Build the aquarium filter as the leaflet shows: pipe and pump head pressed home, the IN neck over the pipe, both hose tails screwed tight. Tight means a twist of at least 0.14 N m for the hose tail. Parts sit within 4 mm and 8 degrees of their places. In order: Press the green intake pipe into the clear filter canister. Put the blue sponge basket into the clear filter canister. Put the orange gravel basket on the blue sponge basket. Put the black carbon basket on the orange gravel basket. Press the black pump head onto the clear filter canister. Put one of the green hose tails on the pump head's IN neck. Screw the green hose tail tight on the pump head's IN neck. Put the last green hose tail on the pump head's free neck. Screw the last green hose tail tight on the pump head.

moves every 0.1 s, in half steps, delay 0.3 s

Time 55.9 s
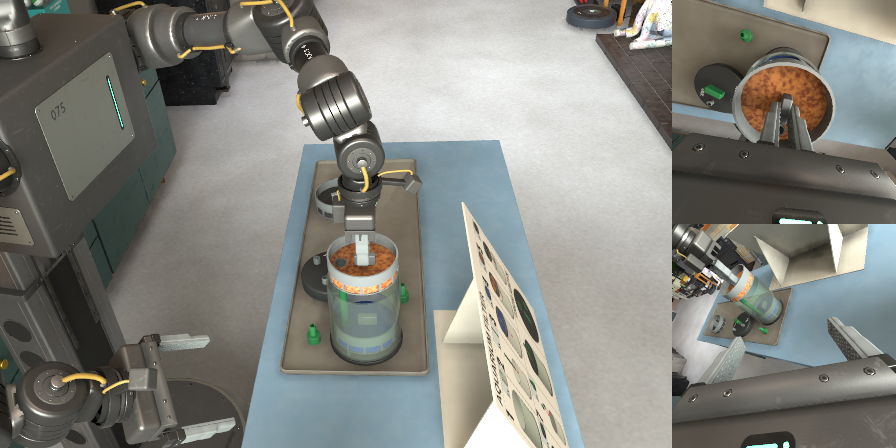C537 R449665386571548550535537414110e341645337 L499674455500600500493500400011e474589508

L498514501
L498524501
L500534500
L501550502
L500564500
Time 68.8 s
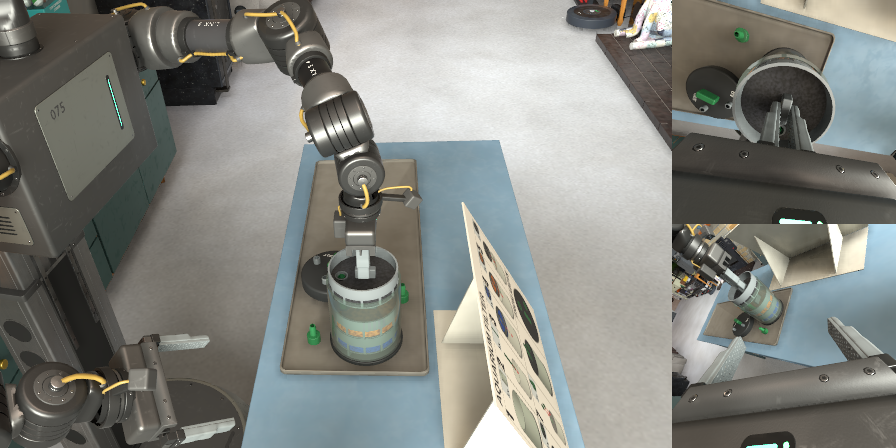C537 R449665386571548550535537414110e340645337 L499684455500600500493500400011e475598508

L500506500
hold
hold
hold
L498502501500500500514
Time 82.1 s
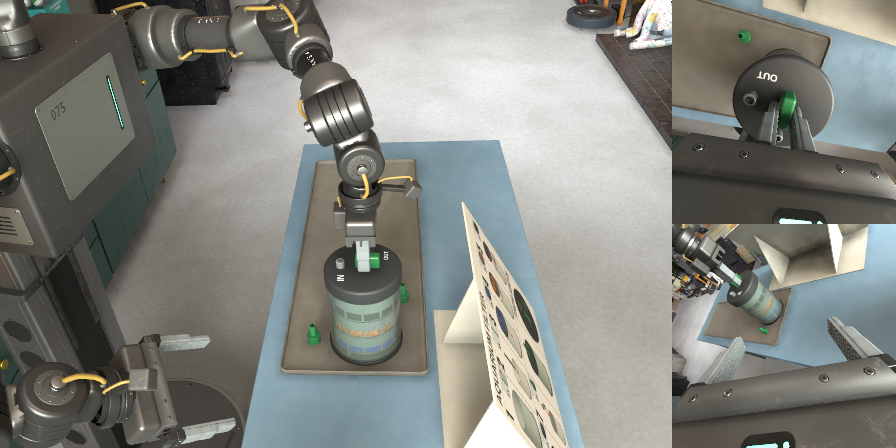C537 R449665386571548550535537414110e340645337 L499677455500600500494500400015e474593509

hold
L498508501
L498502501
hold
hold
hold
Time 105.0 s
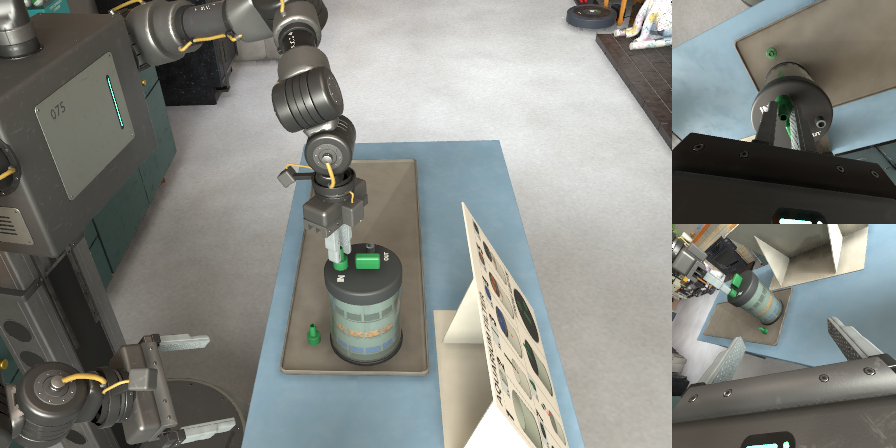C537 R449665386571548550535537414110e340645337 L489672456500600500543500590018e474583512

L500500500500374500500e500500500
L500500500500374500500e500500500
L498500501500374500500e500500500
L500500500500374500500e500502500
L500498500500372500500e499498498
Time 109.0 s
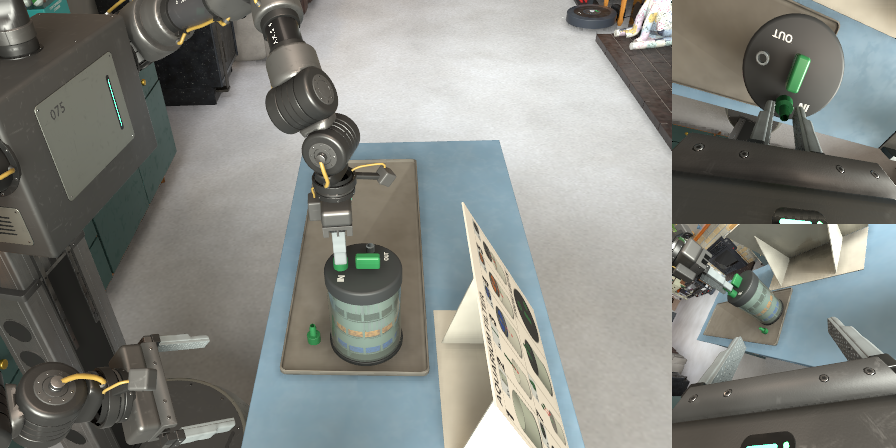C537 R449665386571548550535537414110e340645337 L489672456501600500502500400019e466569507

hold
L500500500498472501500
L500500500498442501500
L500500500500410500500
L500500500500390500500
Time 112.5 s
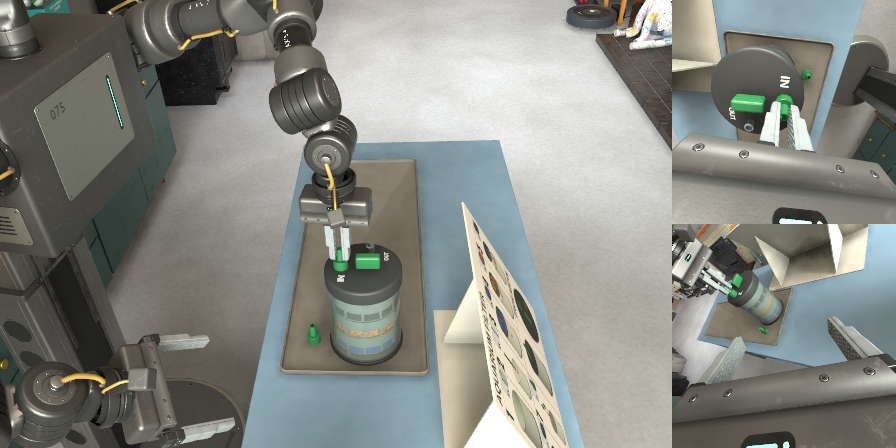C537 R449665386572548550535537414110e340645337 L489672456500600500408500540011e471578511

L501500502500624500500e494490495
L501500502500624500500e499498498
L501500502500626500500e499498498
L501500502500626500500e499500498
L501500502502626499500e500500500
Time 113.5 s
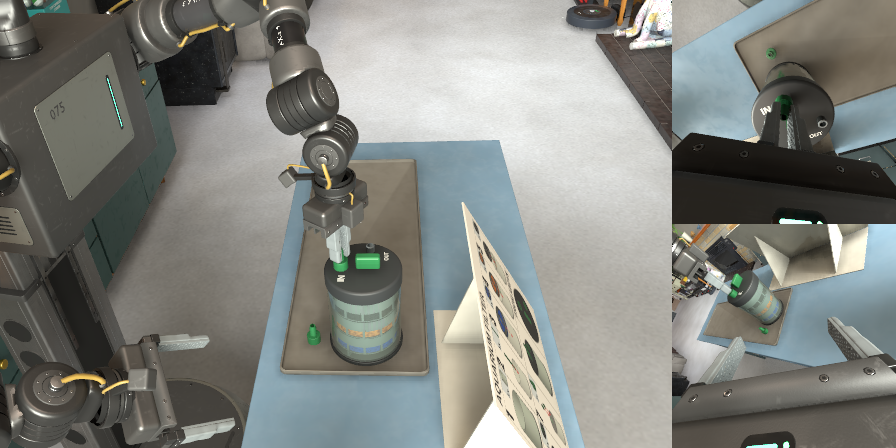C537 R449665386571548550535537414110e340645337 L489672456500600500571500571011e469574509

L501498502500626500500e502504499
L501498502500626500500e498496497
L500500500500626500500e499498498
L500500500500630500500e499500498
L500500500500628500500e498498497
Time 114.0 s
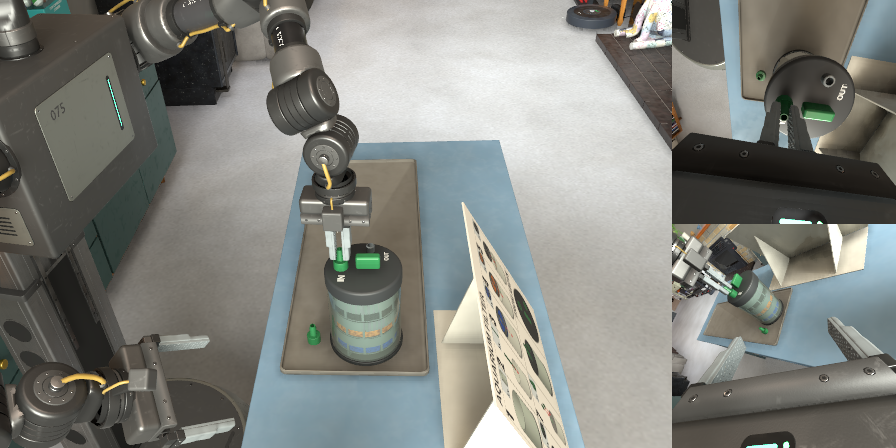C537 R449665386571548550535537414110e341645337 L489672456500600500594500467012e469574509

L500500500500624500500
L498500501500608500500
L498500501500586500500
L498500501500552500500
hold
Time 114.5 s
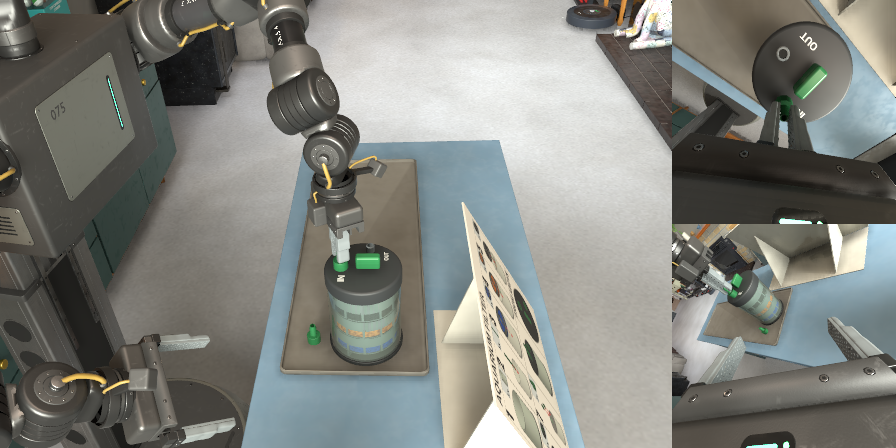C537 R449665386571548550535537414110e341645337 L490672456500600500530500405011e468573509

L501500502500506500500
hold
hold
L501500502502500499514
L501500502500500500508
hold
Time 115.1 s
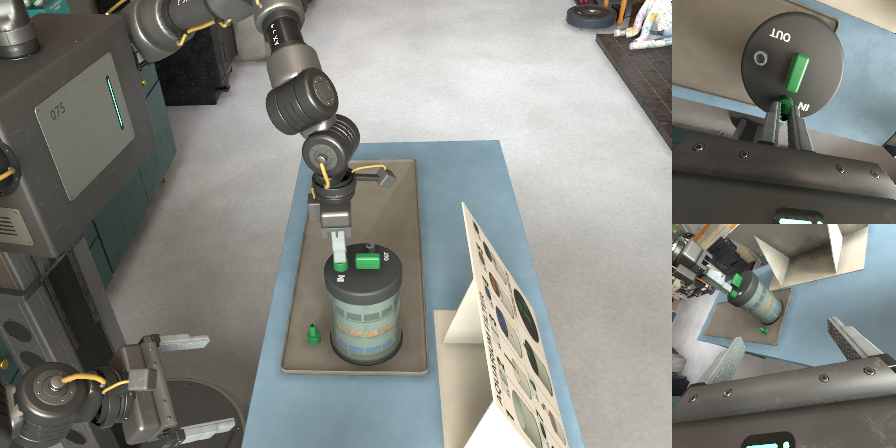C537 R449665386571548550535537414110e340645337 L489672456500600500500500400011e467570507

hold
L497500499500488500500
L497500499500464500500
L500500500500436500500
L501500502500412500500
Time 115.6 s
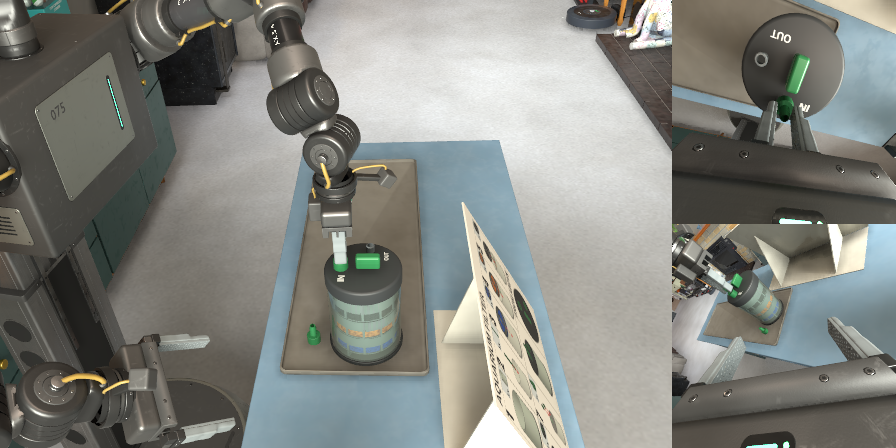C537 R449665386571548550535537414110e340645337 L489672456500600500502500400019e467570507

L500500500500404500500
L500500500500414500500
L500498500500452500480
L498500501500504500500
L500498500500554500500
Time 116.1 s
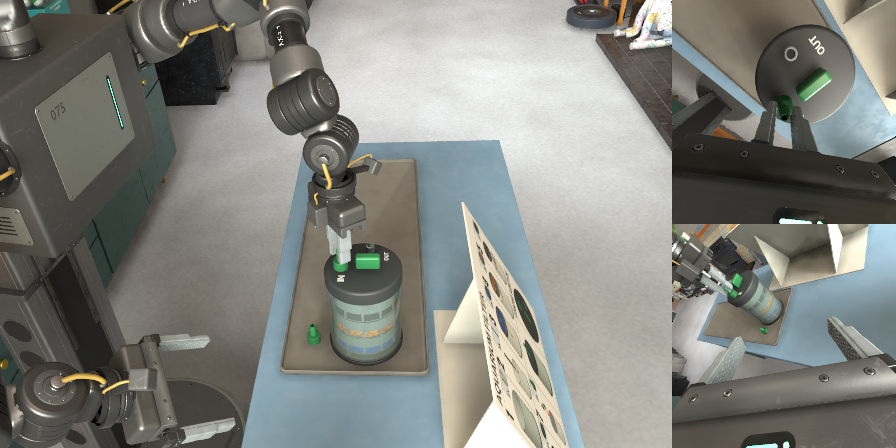C537 R449665386571548550535537414110e340645337 L489672456500600500556500417019e469574509

L500500500500588500500
L500500500500596500500
L498500501500586500500
L498500501500560500500
hold
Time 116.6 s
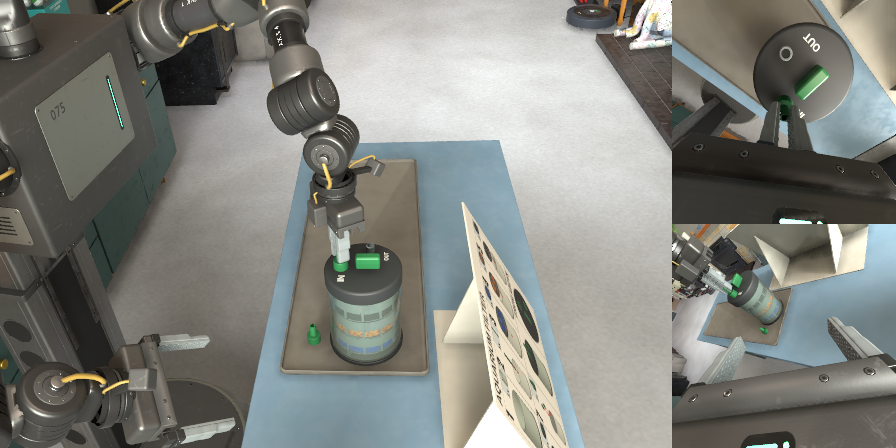C537 R449665386571548550535537414110e340645337 L489672456500600500527500404011e468572508

hold
L501500502500502500500
hold
hold
L501500502500500500515
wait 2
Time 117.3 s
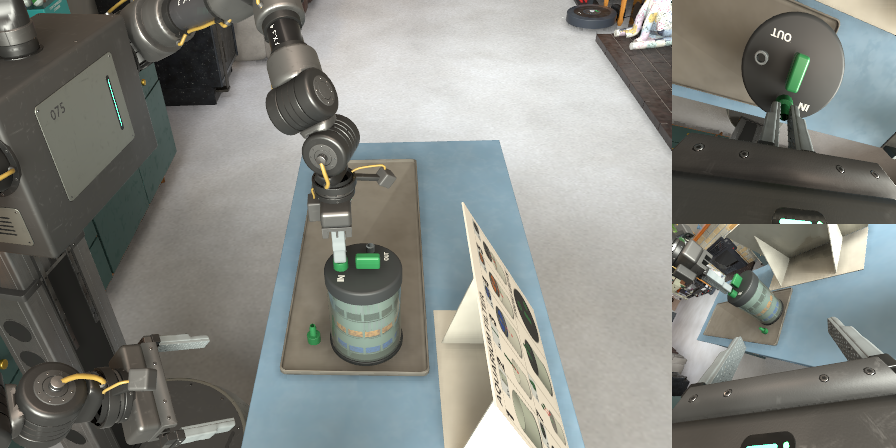C537 R449665386571548550535537414110e340645337 L489672456500600500501500400011e467570507

hold
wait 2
L499484498
L496468501501500497506
L483450500500502490500
L461450500500504478500
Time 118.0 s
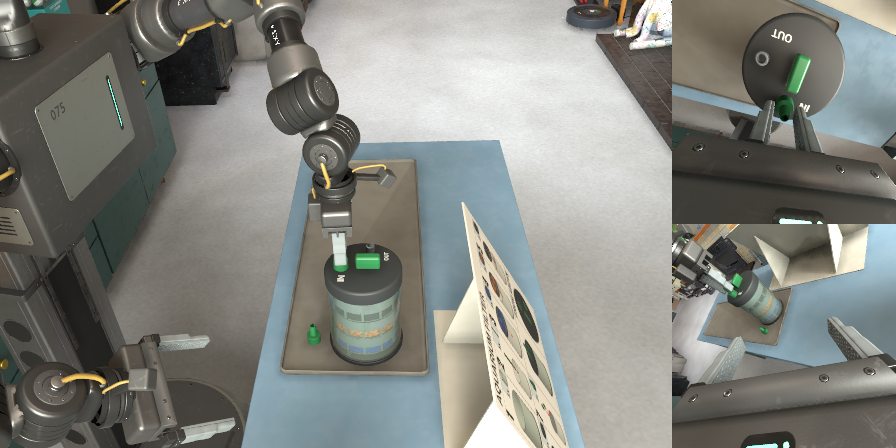C537 R449665386571548550535537414110e340645337 L489672456500600500501500400026e467570508

L439470496499506467500
L424506496498508458500
L429552496498508462500e488520457
L446586496498506470500e517574454
L464612498501504480500e542624459
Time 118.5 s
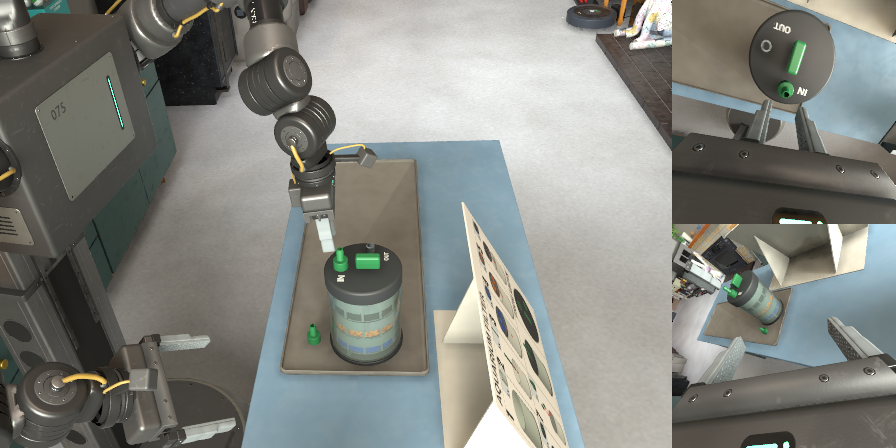C537 R449665386571548550535537414110e341645337 L484664456512599500499500400032e462561508

L476624500500502486500e540642463
L481622501499502488500e530642470
L481612501499502488500e518632473
L486584500
L490558500501500494500
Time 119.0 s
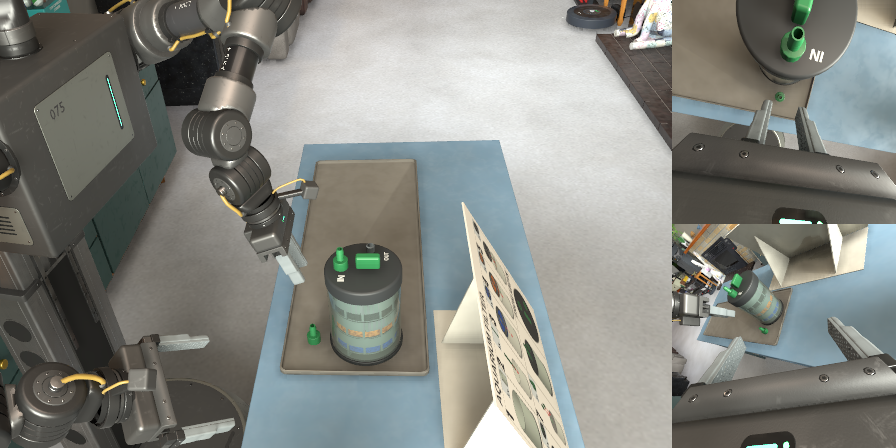C537 R449666386571548550535537414110e340645337 L471683455535594498495500400032e465578499

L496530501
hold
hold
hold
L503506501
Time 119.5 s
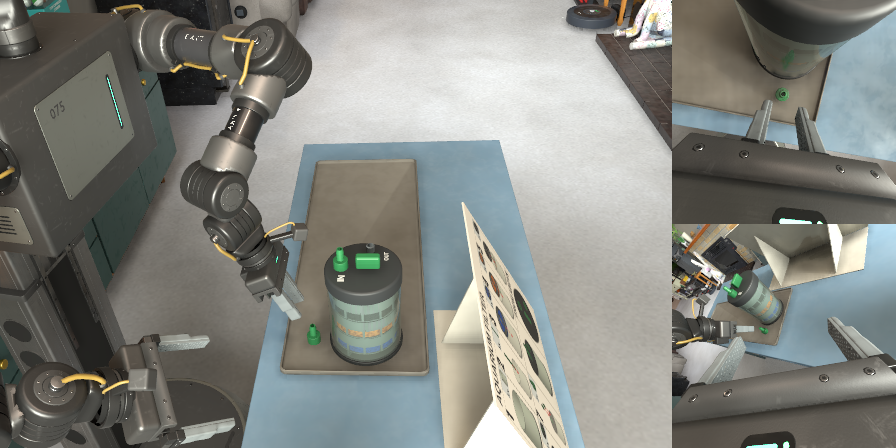C537 R449666386571548550535537414110e340645337 L468702455540591498494500400032e466599493

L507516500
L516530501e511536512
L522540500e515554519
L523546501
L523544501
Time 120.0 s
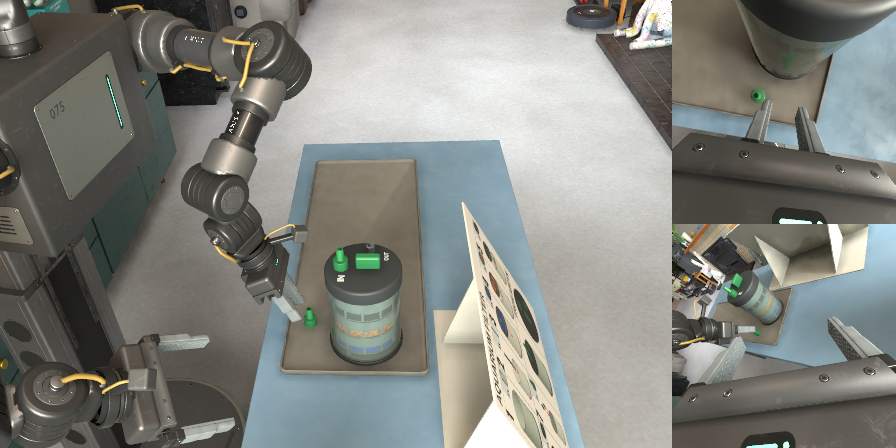C537 R449665386571548550535537414110e340645337 L469704455540591498494500400032e467601494

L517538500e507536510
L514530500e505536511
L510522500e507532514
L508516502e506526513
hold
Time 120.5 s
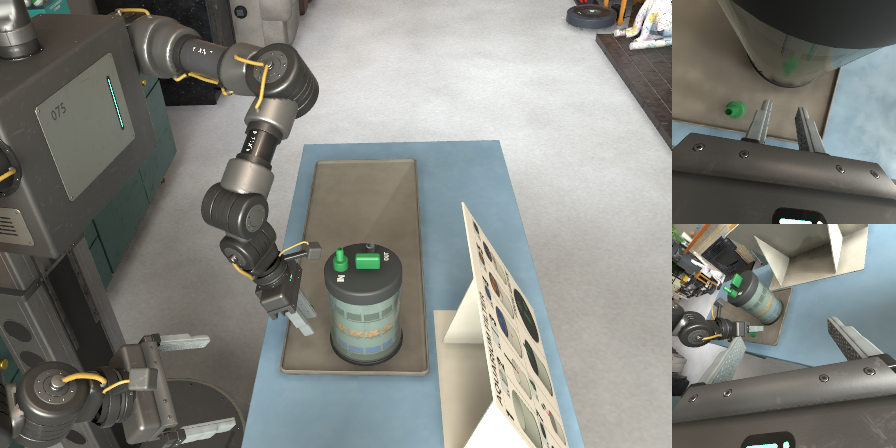C537 R449665386571548550535537414110e341645337 L474714455540592498494500400032e469612497

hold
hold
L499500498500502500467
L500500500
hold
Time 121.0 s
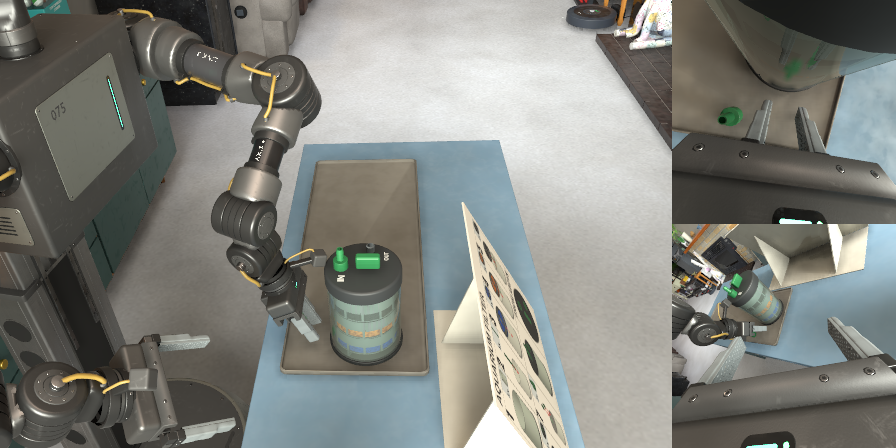C537 R449665386571548550535537414110e341645337 L475716455540592498494500400032e470616498

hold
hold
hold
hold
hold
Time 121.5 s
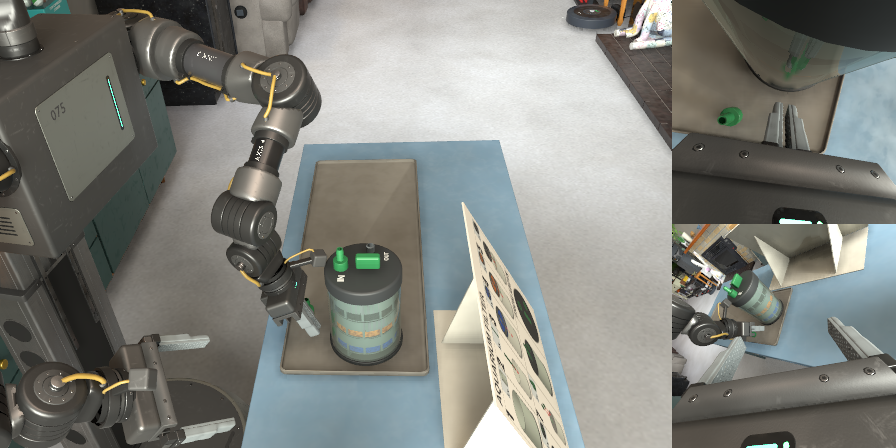C537 R449665386571548550535537414110e341645337 L475716455540592497493500400000e470615499

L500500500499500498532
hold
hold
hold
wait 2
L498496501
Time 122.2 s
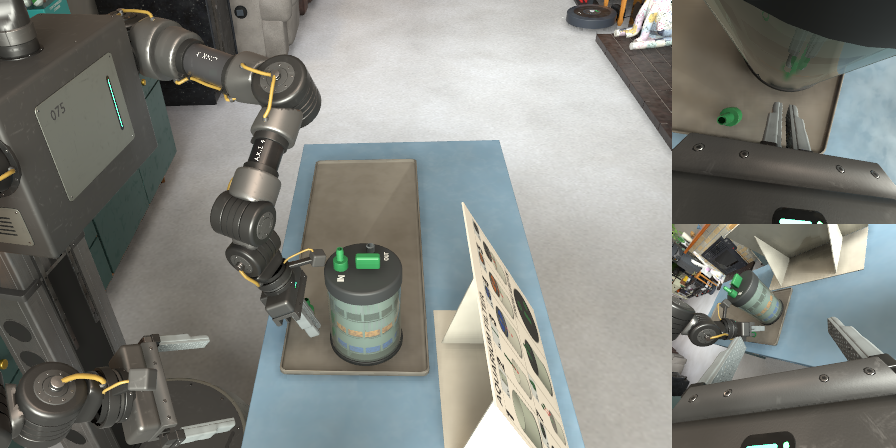C537 R449665386571548550535537414110e341645337 L475716455541591497493500400022e470615499

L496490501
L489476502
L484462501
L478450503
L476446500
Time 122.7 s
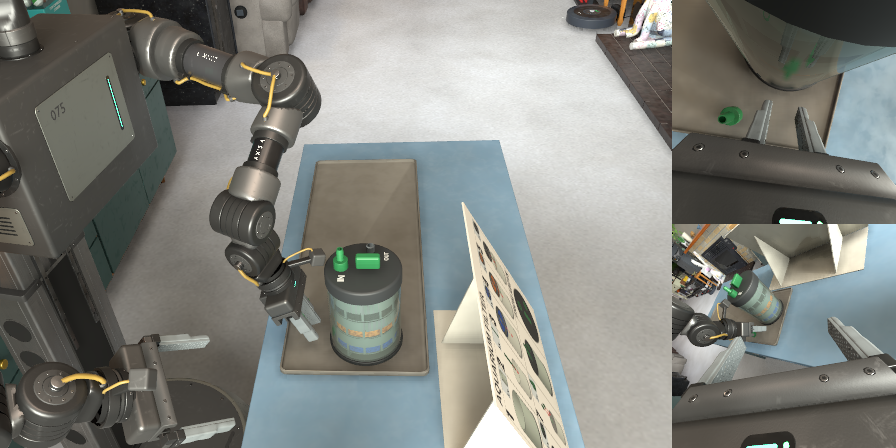C537 R449665386571548550535537414110e341645337 L475715455541591497493500400032e470614498

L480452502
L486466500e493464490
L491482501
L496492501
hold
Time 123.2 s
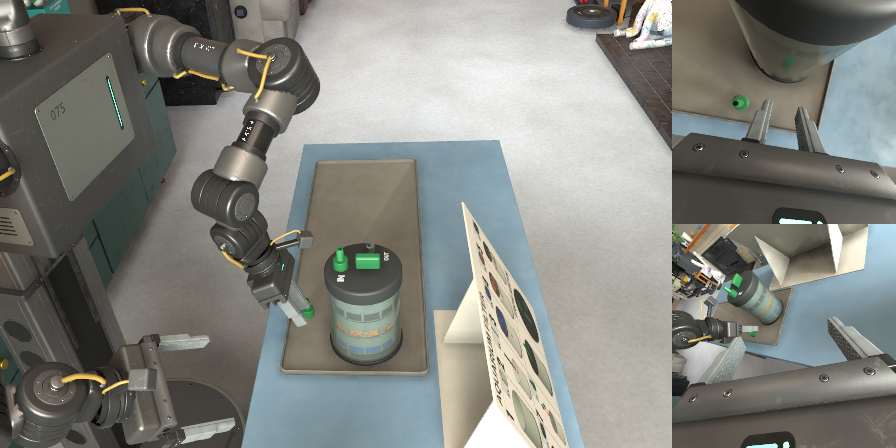C537 R449665386571548550535537414110e341645337 L470705455541591497493500400032e470607498

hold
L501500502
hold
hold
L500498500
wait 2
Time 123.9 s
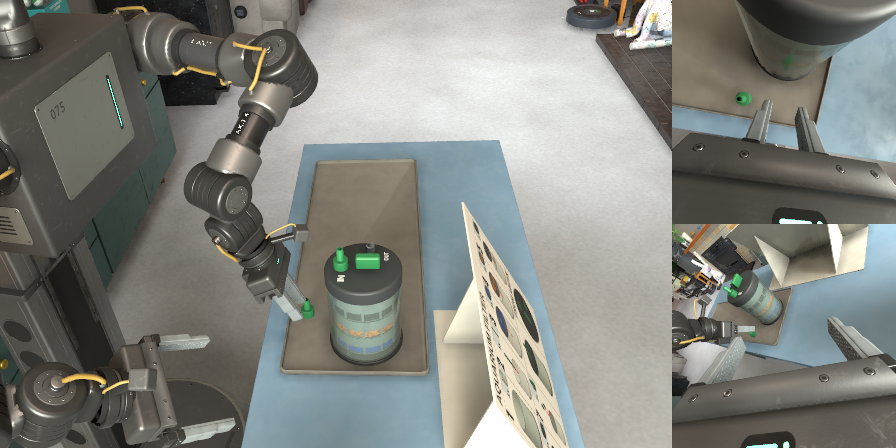C537 R449665386571548550535537414110e340645337 L469702455541591497493500400032e469604497

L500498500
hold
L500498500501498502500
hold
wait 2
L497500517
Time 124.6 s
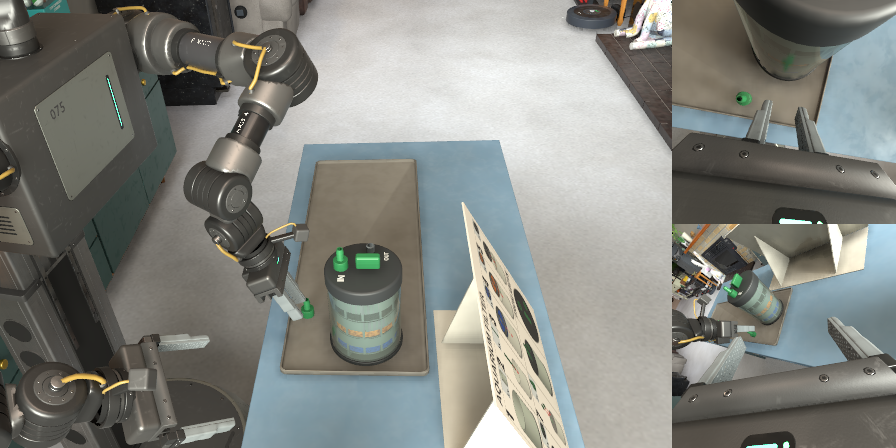C537 R449665386571548550535537414110e340645337 L469702455540591498494500400032e469604497

L492500535
L487500565499500498500e513482523
L482500583e514468527
L482500580e513472525
L488500560
L492500530501500502500
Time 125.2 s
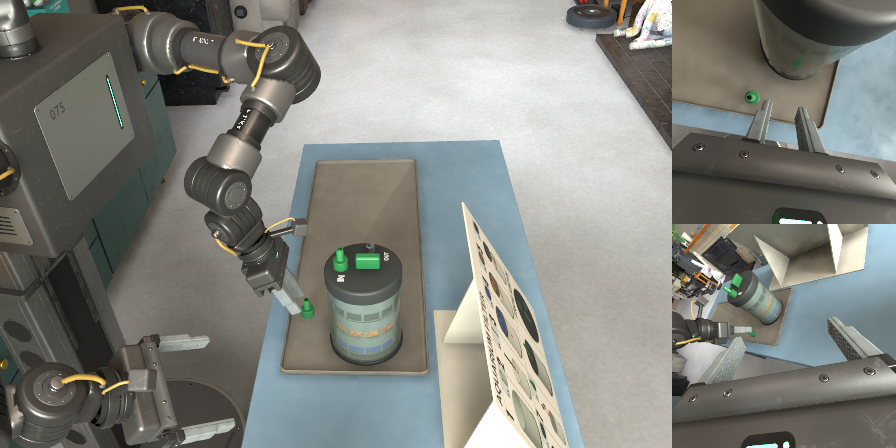C537 R449665386571548550535537414110e340645337 L468702460541591498494500400032e470603499

hold
hold
L500500500
hold
L503504501
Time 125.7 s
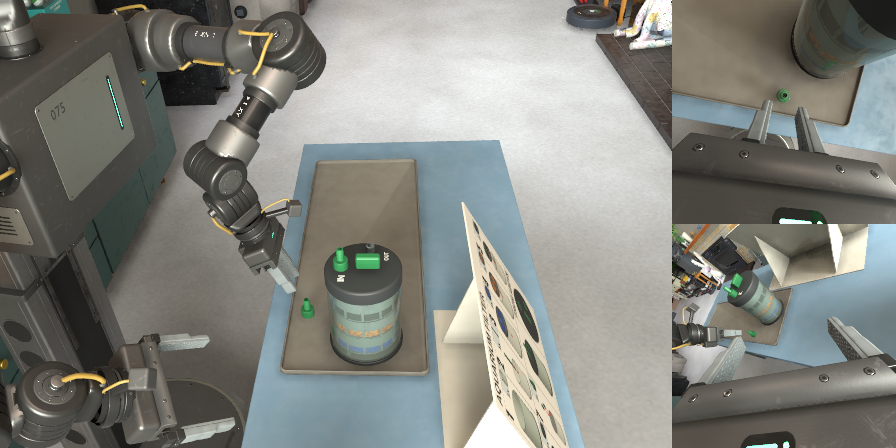C537 R449665386571548550535537414110e340645337 L465702473540591497494500400032e472599503

L504510499
L512522499
L516534499
L522544500
L520546498
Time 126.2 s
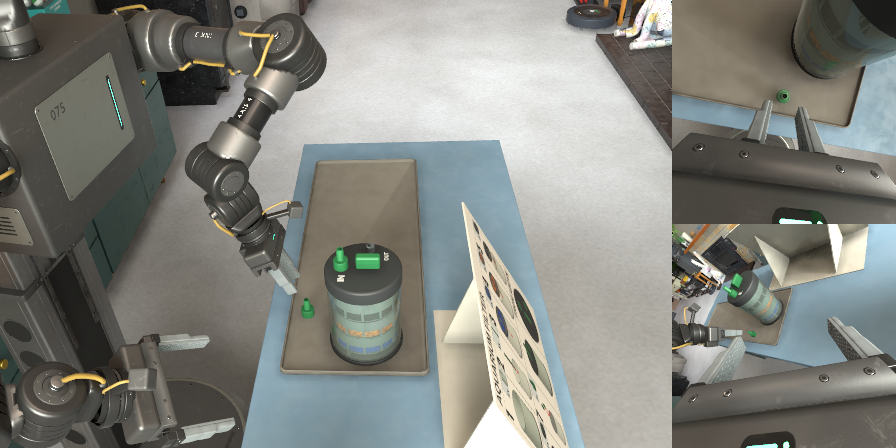C537 R449665386571548550535537414110e340645337 L466704472540591497494500400032e473601503

L519540499
L516534499
L512526499
L507518500
L506510501
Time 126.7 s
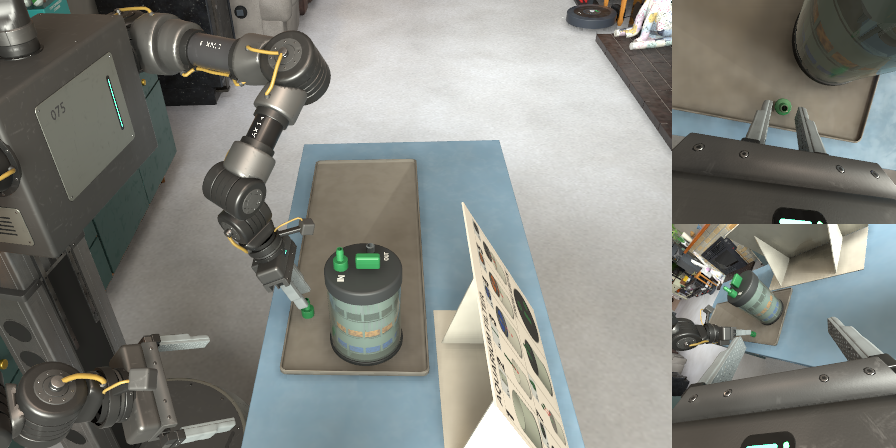C537 R449665386571548550535537414110e340645337 L470713472540591498494500400032e474608505

hold
hold
hold
L499498498500500500468
hold
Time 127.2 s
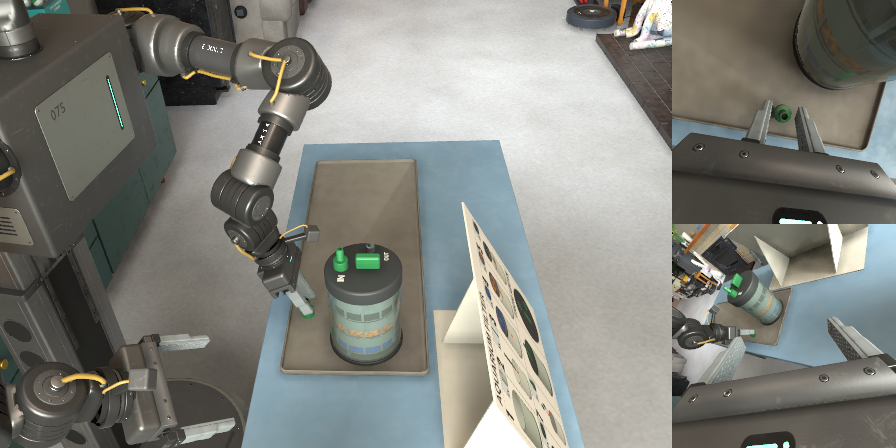C537 R449665386571548550535537414110e340645337 L472716472540591498494500400032e474611506

hold
hold
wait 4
L494488502
L487472502
L477448501
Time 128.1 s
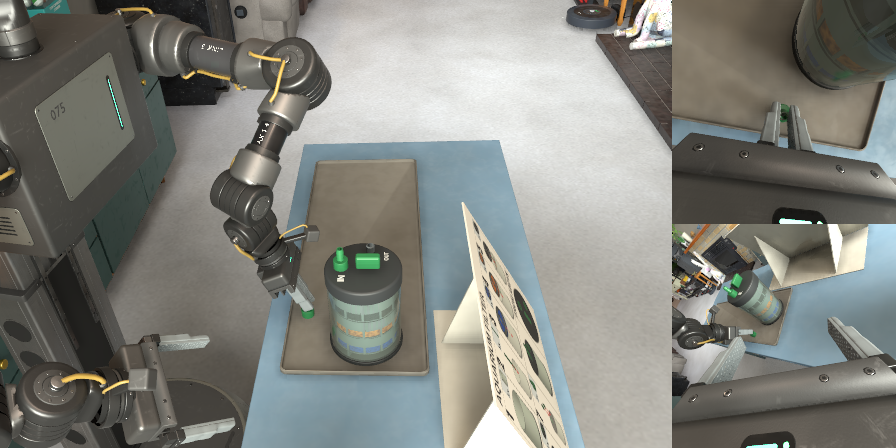C537 R449665386571548550535537414110e340645337 L472716472540591498494500400011e474611506

L471434503
L472438502
L481456504
L491476501
hold
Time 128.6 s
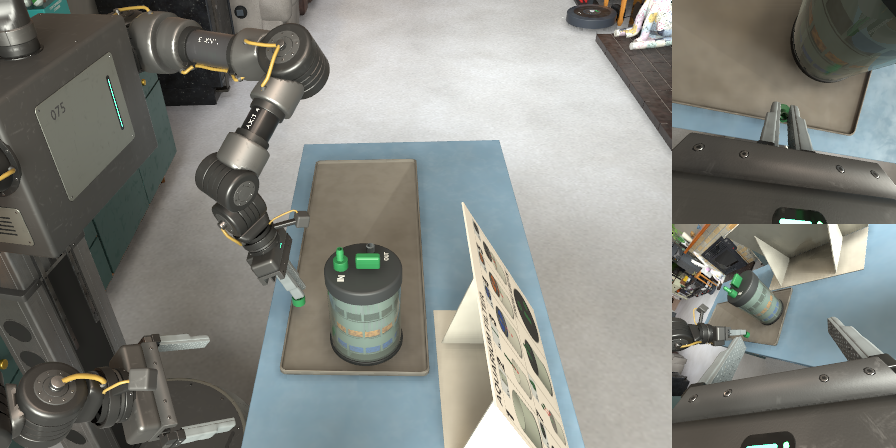C537 R449665386571548550535537414110e341645337 L467706472540591497494500400011e474604505

hold
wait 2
L498500501
L500498500499498498500
L503488501494490499500
L506474498488476501500
